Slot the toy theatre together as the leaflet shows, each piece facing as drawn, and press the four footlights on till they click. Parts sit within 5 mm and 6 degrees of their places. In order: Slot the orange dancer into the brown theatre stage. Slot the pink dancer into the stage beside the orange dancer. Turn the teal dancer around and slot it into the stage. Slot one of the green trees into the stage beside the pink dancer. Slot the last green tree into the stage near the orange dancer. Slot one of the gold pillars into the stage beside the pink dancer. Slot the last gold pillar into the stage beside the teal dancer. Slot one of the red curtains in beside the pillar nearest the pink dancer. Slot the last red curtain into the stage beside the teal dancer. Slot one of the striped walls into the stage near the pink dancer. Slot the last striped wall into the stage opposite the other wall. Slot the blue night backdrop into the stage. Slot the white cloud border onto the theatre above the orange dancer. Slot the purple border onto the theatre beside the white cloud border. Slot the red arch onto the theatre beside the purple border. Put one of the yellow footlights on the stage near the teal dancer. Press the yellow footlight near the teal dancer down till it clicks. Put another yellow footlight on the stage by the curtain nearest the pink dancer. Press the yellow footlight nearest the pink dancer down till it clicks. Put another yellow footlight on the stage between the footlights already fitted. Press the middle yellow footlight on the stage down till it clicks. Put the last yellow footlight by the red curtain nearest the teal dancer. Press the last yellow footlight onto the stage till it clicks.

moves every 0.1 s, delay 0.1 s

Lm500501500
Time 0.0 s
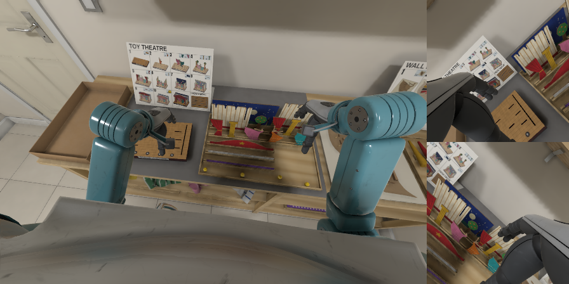C559 R562599318500600500512500599096t515488623i521606624m504606625e572606251 L464611322500600500488500401096t515512623i521394624m504394625e431610253 E507560

R508500499e511499498 Lt500494501i500506501m500506500
R520500497e524497494 Lt500489501i500511501m500512500
R533500496e527496490 Lt500489501i500512501m500512500
R543500495 Lt500488500i500512500m500512500
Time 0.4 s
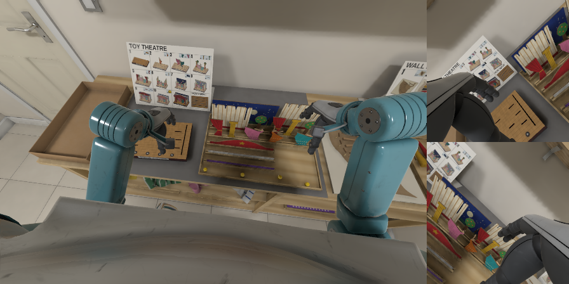C559 R568599317500600500512500599096t515488623i521606624m504606625e577606250 L464611322500600500488500401086t515504624i521403626m504402625e431610253 E507560

R547500494 Lt500488500i500511500m500512500
R548500494 Lt500488500i500511500m500512500
R542500495e529492484 Lt500487500i500511500m500512500
R533500496e531489483 Lt500489500i500511500m500512500
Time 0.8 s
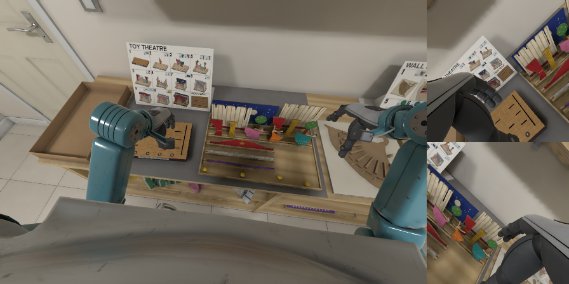C559 R588598314500600500512500599096t515488623i521606624m504606625e587604244 L464611322500600500488500401058t515490624i521417626m504417625e431610253 E507560

R521500497e521491488 Lt500490500i500512500m500512500
Re508496494 Lt500491500i500513500m500512500
Lt500491500i500513500m500512500
Lt500490500i500506500m500505500
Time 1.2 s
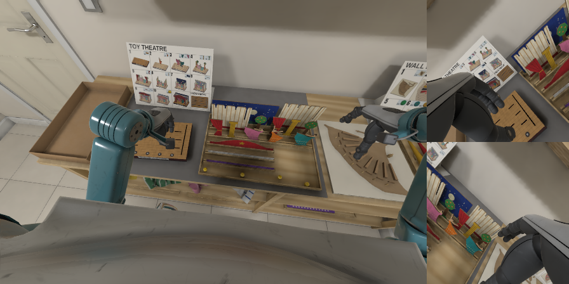C559 R595599313500600500512500599096t515488623i521606624m504606625e596601239 L464611322500600500488500401031t515478625i521432626m504431625e430610253 E507560

Lt500490500i500506500m500505500
Lt500498499i500504499m500502499
Lt500501500i500502500m500501500
Lt500499500i500501500m500501500 B500499500
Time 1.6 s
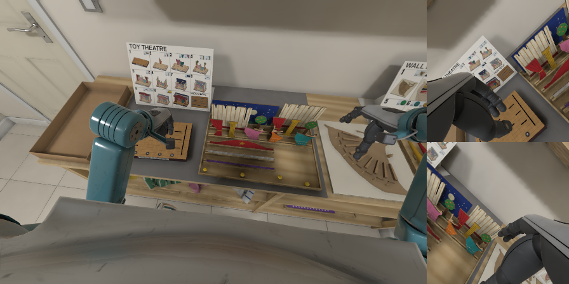C559 R595599313500600500512500599096t515488623i521606624m504606625e596601239 L464611322500600500488500401016t515470624i521439625m504438625e430610253 E507560

Lt501491498i500505498m500502499 B502493496
R501500500 Lt500498500i500500499m500502500 B505482490
Lt500498500i500501500m500501500 B507469484
Lt500494498i500503499m500502499 B510458478
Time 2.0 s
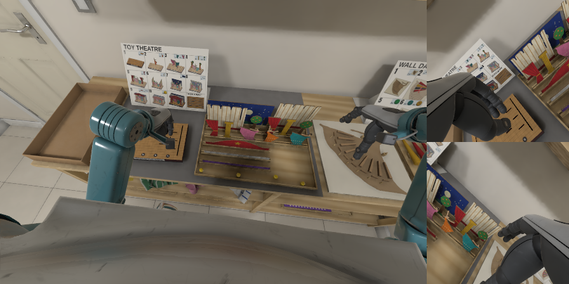C559 R595598313500600500512500599096t515488623i521606624m504606625e595601239 L464611322500600500488500401011t516466624i521441624m504439625e430610252 E507560

Lt500499500i500499500m500501500 B512450473
Lt500501501i500498501m500500501 B513444470
Lm500499501 B513441469
Li500498501 B513441470
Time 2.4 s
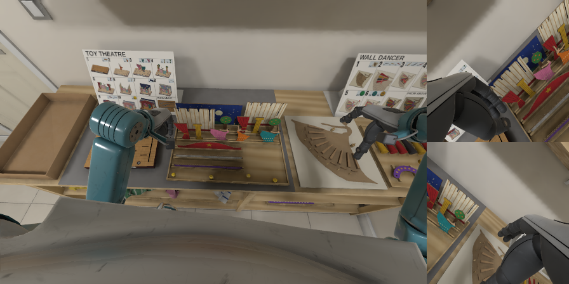C559 R595599313500600500512500599096t515488623i521606624m504606625e592601239 L464611322500600500488500401010t515466624i521440625m504440625e427610251 E507560

Lt500501500 B512445471
B511451474
B509460478
B507471484
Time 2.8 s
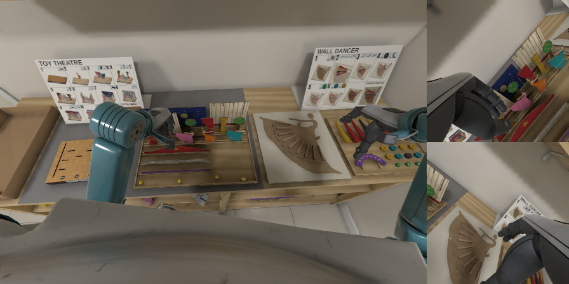C559 R595599313500600500512500599096t515488623i521606624m504606625e593601239 L464611322500600500488500401012t515467624i521439626m504439625e427610252 E507560

B504483491
hold
hold
hold
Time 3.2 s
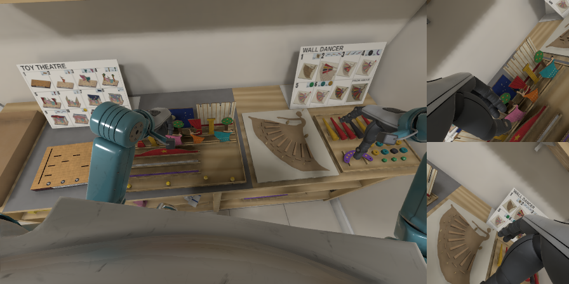C559 R595599313500600500512500599096t515488623i521606624m504606625e595601239 L464611322500600500488500401013t515467624i521439626m504439625e430610253 E507560

hold
hold
hold
hold
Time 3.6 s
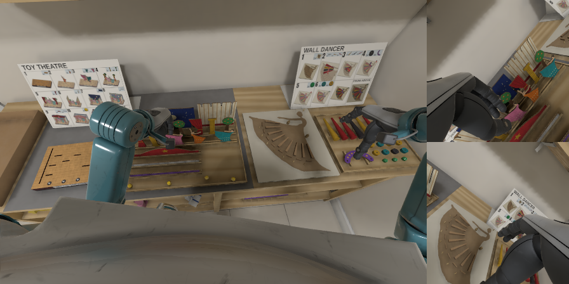C559 R595599313500600500512500599096t515488623i521606624m504606625e595601239 L464611322500600500488500401013t515467624i521439626m504439625e430610253 E507560

hold
hold
L503504504501499500500e494499502
L506508508502498500500e490498505
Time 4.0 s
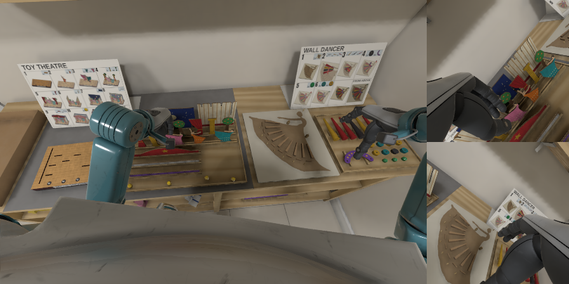C559 R595599313500600500512500599096t515488623i521606624m504606625e596601239 L464611323500600500488500401013t515467624i521439626m504439625e430610253 E507560

L508509511503498500500e493498504
L508509511503498500500e495498504
L508509510503498500500e496499504
L508509510502498500500e496499504
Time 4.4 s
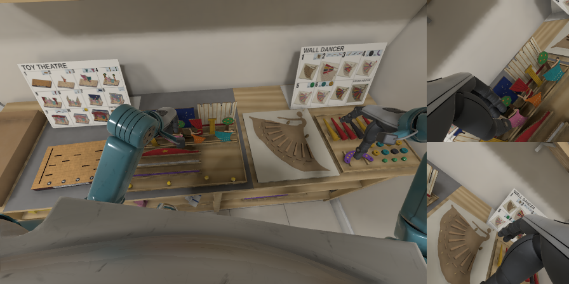C559 R595599313500600500512500599096t515488623i521606624m504606625e596601239 L467615327500600504491504400013t515467624i521439626m504439625e427609255 E507560

L507509510502498499500e499499503
L507509510503498499500
L508509510503498500500
L508509510503498500500
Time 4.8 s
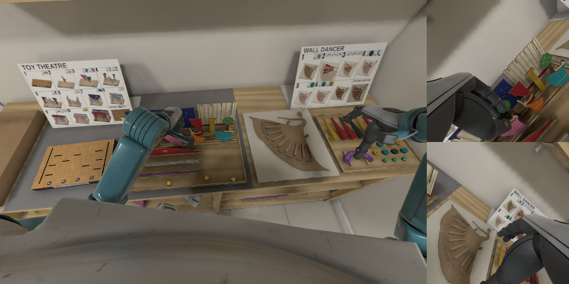C559 R595599313500600500512500599096t515488623i521606624m504606625e596601239 L471619332500600507494507400013t515467624i521439626m504439625e427609256 E507560

L508509510503498500500e499499505
L508510510502498500500e494497509
L507509511502498500500e498498508
L508509510503498499500e503500504
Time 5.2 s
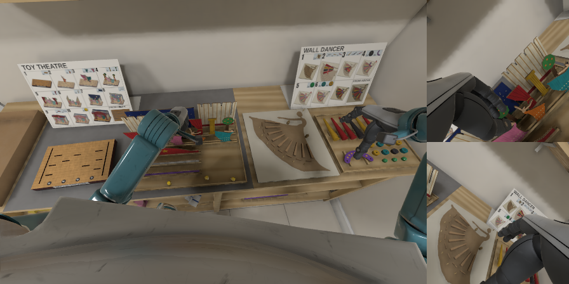C559 R595599313500600500512500599096t515488623i521606624m504606625e596601239 L474624336499599511497511401013t515467624i521439626m504439625e428608258 E507560

L508509509503498499500e506501501
L507509510503498500500e507500502
L508509511503498500500e502498507
L508510510502498500500e498497511
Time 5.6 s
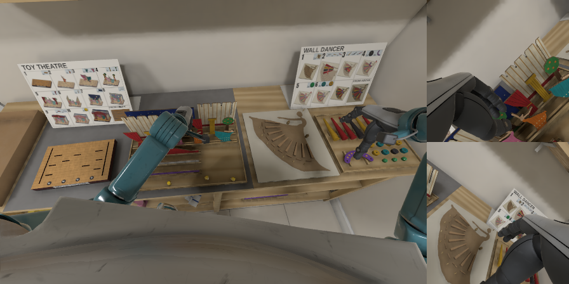C559 R595599313500600500512500599096t515488623i521606624m504606625e596601239 L478627341499599515500515401013t515467624i521439626m504439625e430608260 E507560

L507510510502498500500e500498509
L508509510503498500500e504499505
L508509510503498500500e503498507
L508509510503498500500e500497510
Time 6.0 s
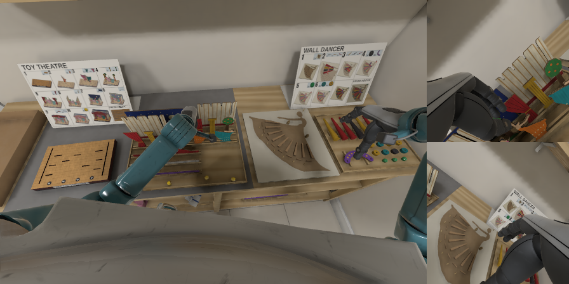C559 R595599313500600500512500599096t515488623i521606624m504606625e596601239 L481632345499598518504518402013t515467624i521439626m504439625e430607263 E507560

L507510510502498500500e501498509
L506511509502499499500e504499505
L505512507502499499500e501498505
L504512505e497497508
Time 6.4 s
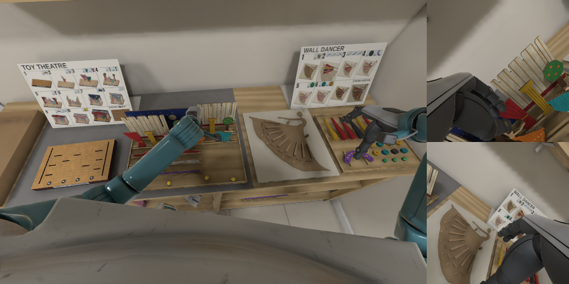C559 R595599313500600500512500599096t515488623i521606624m504606625e596601239 L484636350499598522506522403013t515467624i521439626m504439625e431606267 E507560

L502508502e497498506
L501503501e499499502
Le500499500
hold
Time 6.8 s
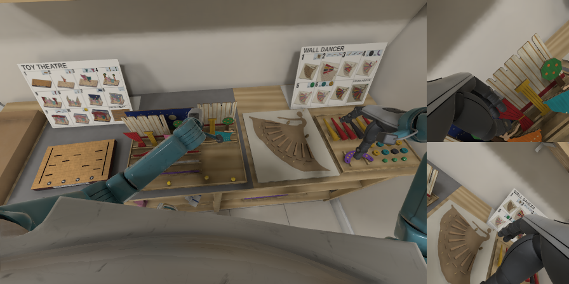C559 R595599313500600500512500599096t515488623i521606624m504606625e596601239 L485639351499597522507522403013t515467624i521439626m504439625e431606269 E507560

L499501500500499500500
L498509500500498500500
L497518501500498500500
L498525501
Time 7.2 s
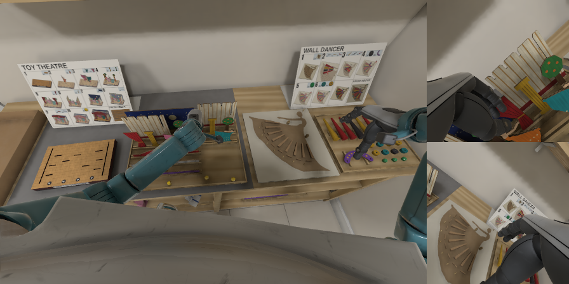C559 R595599313500600500512500599096t515488623i521606624m504606625e596601239 L484642351498598522508522403013t515467624i521439626m504439625e431606269 E507560

L499529500500499500500
L500532500
L500531500
L500527499e502501500
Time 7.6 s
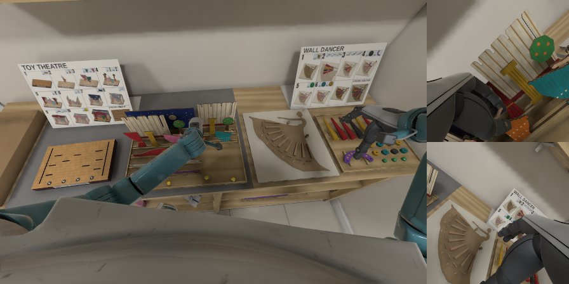C559 R595599313500600500512500599096t515488623i521606624m504606625e596601239 L484655351498598522509522403013t515467624i521439626m504439625e433607267 E507560

L500521499t500497500i500503500m500503500
L499511501498500500500t500495500i500506500m500505500
L500503501496500500500m500505500
L500499502494500499500t500495500i500506500m500505500
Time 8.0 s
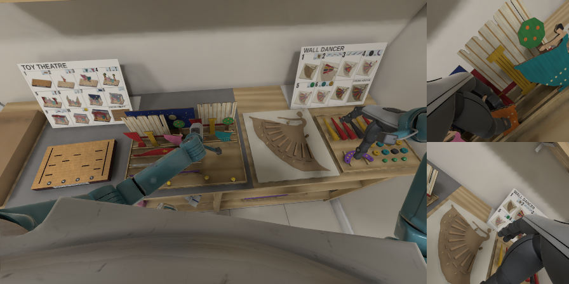C559 R595599313500600500512500599096t515488623i521606624m504606625e596601239 L484662351498598520509520403006t515464624i521443626m504443625e434607267 E507560

L500499501494500499500t500496500i500506500m500505500
L500500501494500500500t500496500m500500499
L500499501495500500500t500494498i499505498m500502499
L500493500497500499500t501488495i499509495m500504497
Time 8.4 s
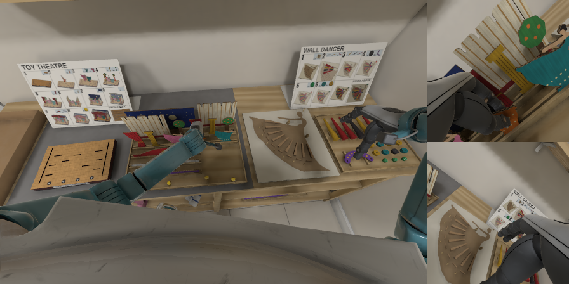C559 R595599313500600500512500599096t515488623i521606624m504606625e596601239 L484661351499599512510512401001t515462625i521446627m504445626e435606270 E507560

L500485500t502482492i499513494m500507497
L500478500t502483493
L499475500t502483493
L500469500m501507497
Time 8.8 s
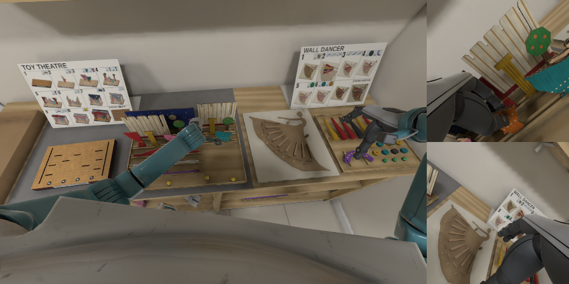C559 R595599313500600500512500599096t515488623i521606624m504606625e596601239 L484655351500599510510510401000t515460624i522447626m504446625e434605270 E507560

L500463500
L500460500e496495510
L500461500499500501500
L500468501
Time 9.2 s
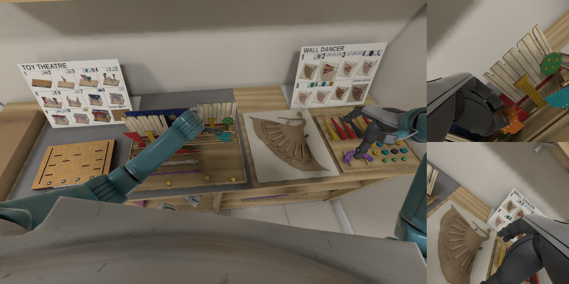C559 R595599313500600500512500599096t515488623i521606624m504606625e596601239 L484639351499599510510510401000t516460624i522447626m505446625e432604273 E507560

L501477500
L500488500
hold
L500500500
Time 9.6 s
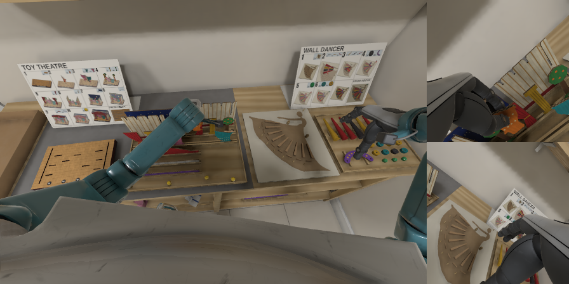C559 R595599313500600500512500599096t515488623i521606624m504606625e596601239 L484630351499600509509509401000t516460624i522447626m505446625e432603276 E507560

hold
L498500500
L488498499
L476495497
L464493496
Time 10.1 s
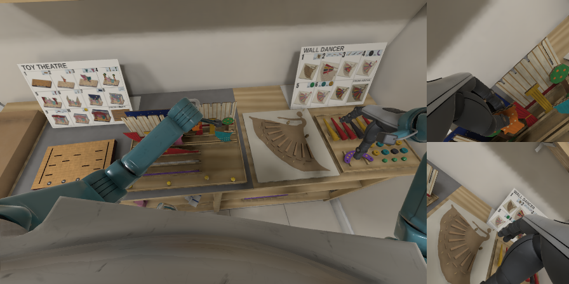C559 R595599313500600500512500599096t515488623i521606624m504606625e595601239 L482630351499600509510509401000t516460624i522447626m505446625e431603275 E507560

L455492495
L451491494500499501500e460493488
L450490494
L450490494
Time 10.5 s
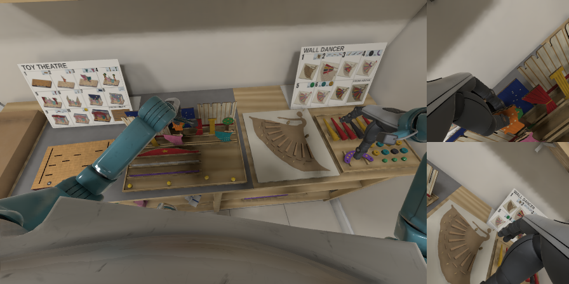C559 R595599313500600500512500599096t515488623i521606624m504606625e596601239 L464626349498600510510510401000t516460624i522447626m505446625e416602270 E507560

L450491494
L450493494500499501500
L449495495
L449497494
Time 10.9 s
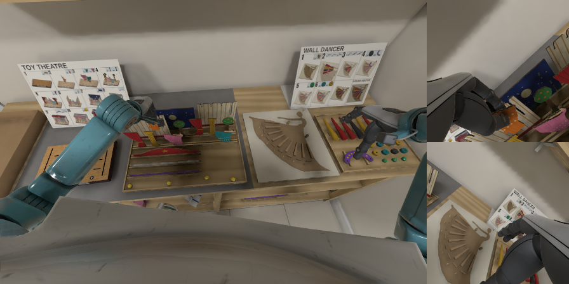C559 R595599313500600500512500599096t515488623i521606624m504606625e596601239 L442623346498599510511510401000t516460624i522447626m505446625e400596263 E507560

L449499494499499501500
L449501494e468474479
L449502494500499501500e470472478
L449506494
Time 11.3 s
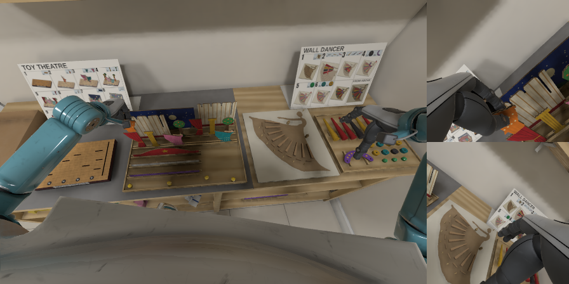C559 R595599313500600500512500599096t515488623i521606624m504606625e596601239 L419622344497600509512509401000t516460624i522447626m505446625e385586254 E507560

L450511494500499501500
L452516495t503483493i498513494m500506497
L453519495
L453521494500499501500
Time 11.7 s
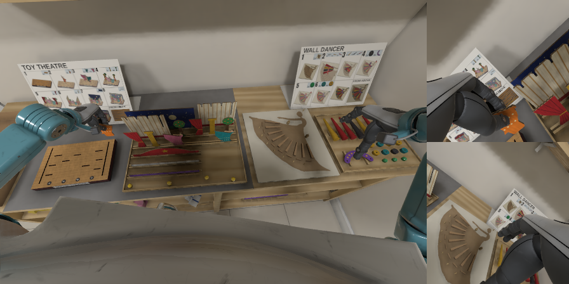C559 R595599313500600500512500599096t515488623i521606624m504606625e596601239 L398626341496599509512510401000t516460624i522447626m505446625e376576245 E507560

L453521494
L453521494
L453520495500500501500
L454521495
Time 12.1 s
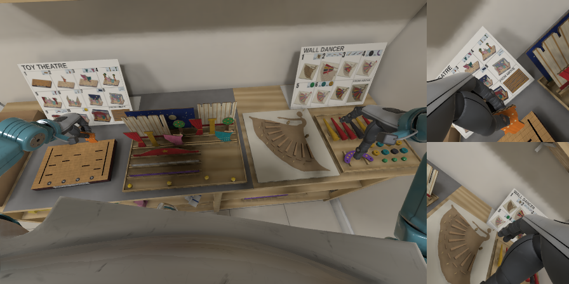C559 R595599313500600500512500599096t515488623i521606624m504606625e596601239 L377635339495599509513510401000t516460624i522447625m505446625e373571241 E507560

L454521495500499501500
L455521494
L459519495
L471518497500499501500
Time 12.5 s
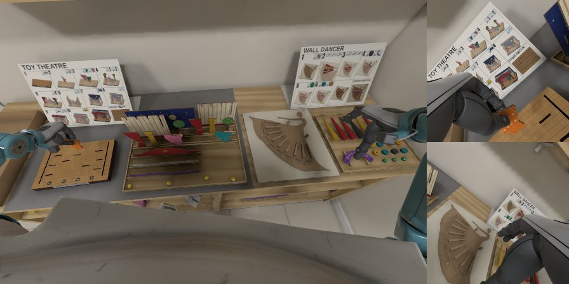C559 R595599313500600500512500599096t515488623i521606624m504606625e596601239 L357645337494599509513510401000t516460624i522447625m505446625e370565246 E507560

L485517499
L496512499500500501500
hold
L500501500
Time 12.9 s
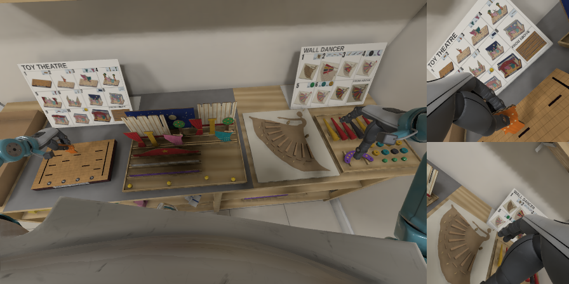C559 R595599313500600500512500599096t515488623i521606624m504606625e596601239 L349651336493599509514510401000t516460624i522447625m505446625e371566250 E507560

hold
hold
L499505500
L497510499
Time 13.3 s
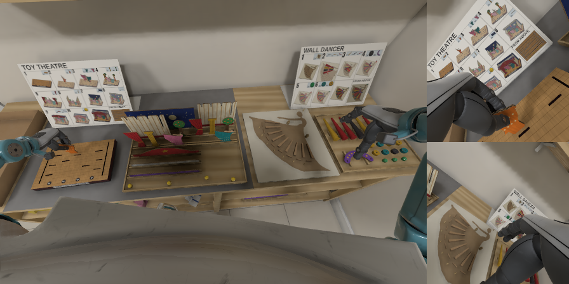C559 R595599313500600500512500599096t515488623i521606624m504606625e596601239 L349651336493599509514510401000t516460624i522447625m505446625e371567250 E507560

L498511500
L499510500
L500511500
L500511500
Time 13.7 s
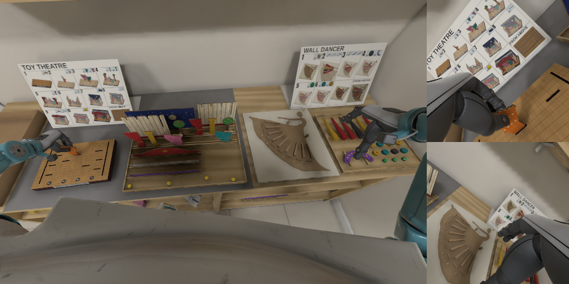C559 R595599313500600500512500599096t515488623i521606624m504606625e596601239 L348656336493599509514510401000t516460624i522447625m505446625e374571251 E507560

L501513500
L501513500
L501508500499500500500
L500503500
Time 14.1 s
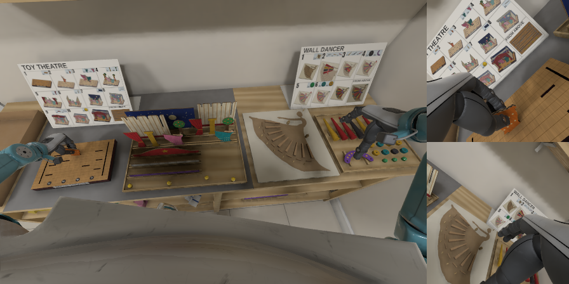C559 R595599313500600500512500599096t515488623i521606624m504606625e596601239 L349661336493599509514510401000t516460624i522447625m505446625e377576253 E507560

hold
hold
L500502500t502487495i498510496m500504498
Lt501496499i499503499m500501500
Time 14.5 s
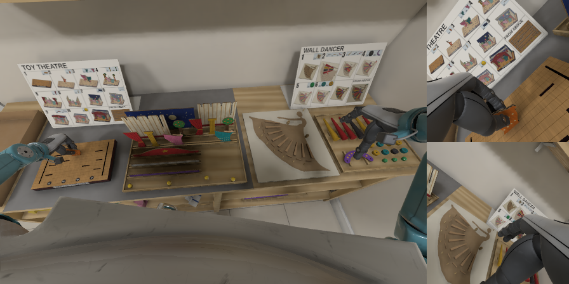C559 R595599313500600500512500599096t515488623i521606624m504606625e596601239 L349661336493599508514509401000t516460624i522447625m505446625e377576253 E507560

Lt500501500i500499500m500499500
L500501499t500501500i501499500m500499500
Lt500502500i501498500m500498500
L500497500t500502500i500498500m500497500
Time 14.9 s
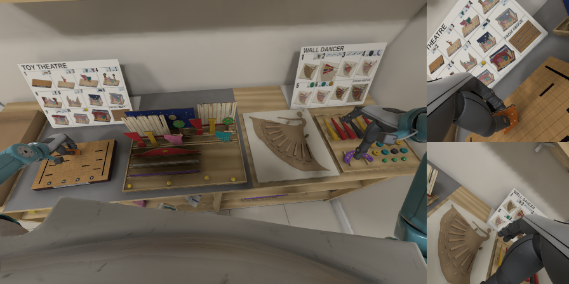C559 R595599313500600500512500599096t515488623i521606624m504606625e596601239 L348662336493599508514509401002t516462624i522446626m504445625e377576253 E507560

L500486500t500504500i500494500m500495500
L499473500t500504500
L500461500i499496500
L504454500
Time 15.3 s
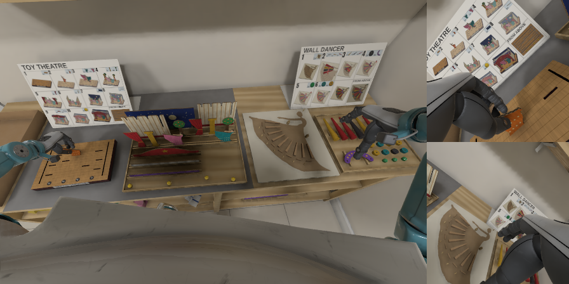C559 R595599313500600500512500599096t515488623i521606624m504606625e596601239 L348656336493599508514509401010t516466624i522441626m504441625e373570252 E507560

L521461502
L538473505501500499500e497494483
L546485506502500499500e506520479
L549493506502501499500
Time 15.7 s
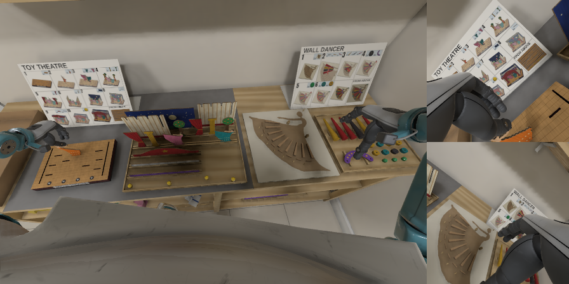C559 R595599313500600500512500599096t515488623i521606624m504606625e596601239 L357640337493599509513510401012t516467624i521439626m504440625e368558246 E507560

L552497506502501499500t499500500
L553498507503501499500
L554498506
L554498506502501499500
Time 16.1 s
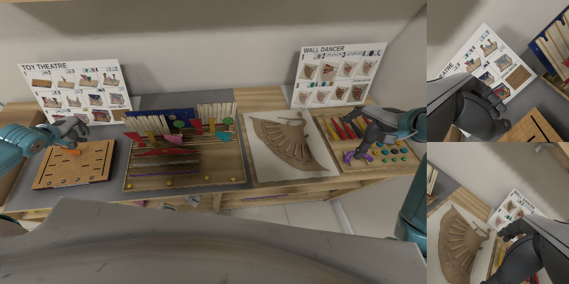C559 R595599313500600500512500599096t515488623i521606624m504606625e596601239 L379638339494599512513513402012t515467624i521439626m504440625e374572241 E507560

L554498507502501499500
L554498507502501499500
L554498506502501499500
L554498506502501499500
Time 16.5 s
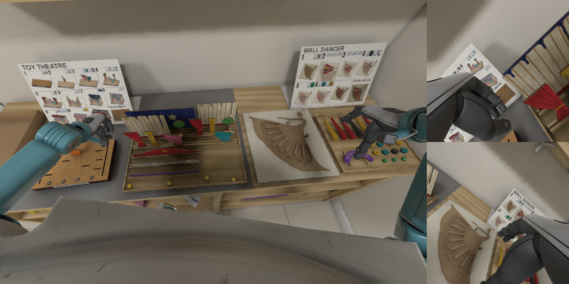C559 R595599313500600500512500599096t515488623i521606624m504606625e596601239 L402636342495599515512516402012t515467624i521439626m504440625e383585242 E507560

L553499506502501499500
L553500506502501499500
L554502506502501499500
L553504506502502499500e534520513
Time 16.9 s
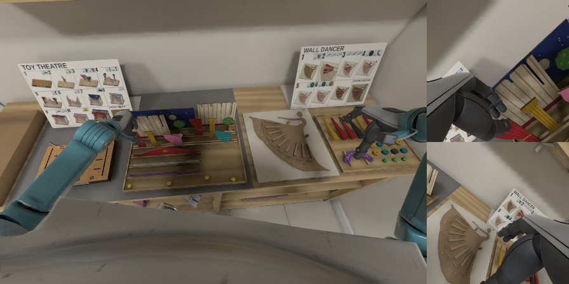C559 R595599313500600500512500599096t515488623i521606624m504606625e596601239 L426636345496598518511519402012t515467624i521439626m504440625e396597247 E507560

L551510506502501499500e534517511
L547516505502501500500
L537516504502501500500
L526512503
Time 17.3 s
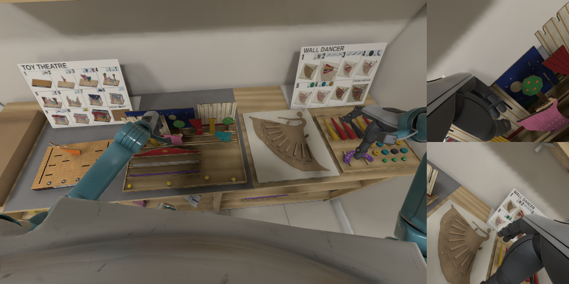C559 R595599313500600500512500599096t515488623i521606624m504606625e596601239 L448640347497598521510521403012t515467624i521439626m504440625e412605252 E507560

L514507501
hold
hold
hold
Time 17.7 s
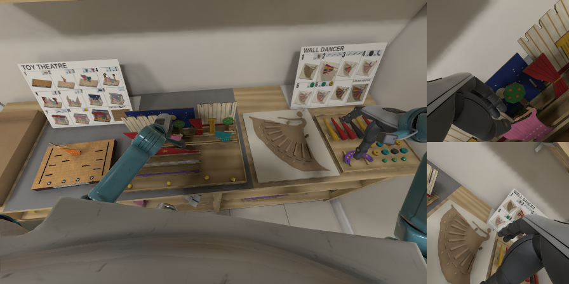C559 R595599313500600500512500599096t515488623i521606624m504606625e596601239 L455643348497597522509522403012t515467624i521439626m504440625e418607253 E507560

hold
hold
L499501500
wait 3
L500507502
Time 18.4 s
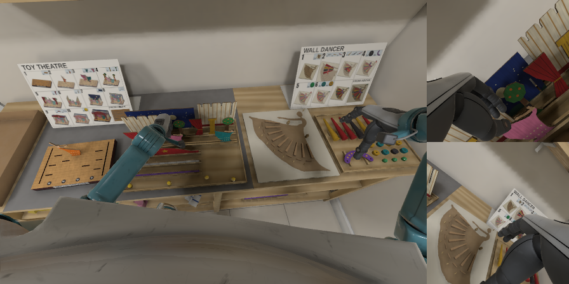C559 R595599313500600500512500599096t515488623i521606624m504606625e596601239 L455644348497597522509522403012t515467624i521439626m504440625e417607253 E507560

L501516503500501500500
L501522502
L501524500
L500521500
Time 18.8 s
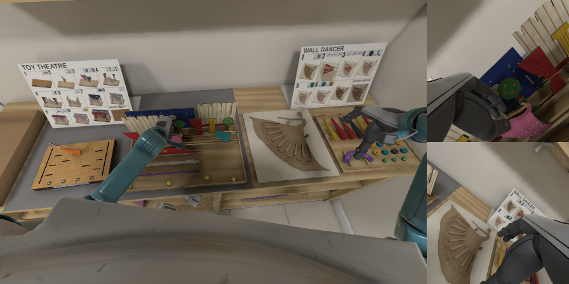C559 R595599313500600500512500599096t515488623i521606624m504606625e596601239 L455650349497597522508522403012t515467624i521439626m504440625e419607253 E507560

L500516500t500498500i500504500m500502500
L500508501498500499500t500496500i500506500m500505500
L500502501495500499500i500506500
L500500501494500499500t500496500i500507499m500505500
